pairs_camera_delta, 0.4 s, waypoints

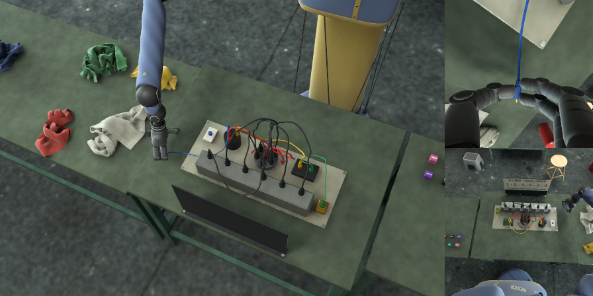R -259 23 1960, -1 61 79, 1 79 -61, 5, tips 0 -16 158, 15 11 160, -15 11 160. Base. Camera 2623, -9 -47 -88

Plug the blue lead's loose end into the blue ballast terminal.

position x=+39 y=-88 z=-17 rotation rx=-18.0 ry=+17.4 rz=+6.4 grip=-5 thumb thumb_x=+0 thumb_y=+2 thumb_z=-2 index index_x=+0 index_y=-2 index_z=-1 middle middle_x=+0 middle_y=-2 middle_z=-1 | base forward=+0 left=+0 turn_left=+0.0
